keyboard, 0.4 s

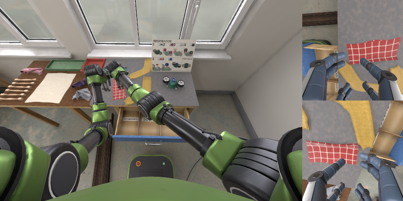R -243 658 564, 0 100 -1, 35 -1 -94, 34, tips 0 -26 145, 12 25 147, -12 25 147. L -333 658 547, 0 100 -1, 3 1 100, 34, tips 0 26 145, 12 -25 147, -12 -25 147. Base. Head 0 57. Camera 1568, 0 84 54, 100 0 0

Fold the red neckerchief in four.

R> f34 s1 L> f33 x1
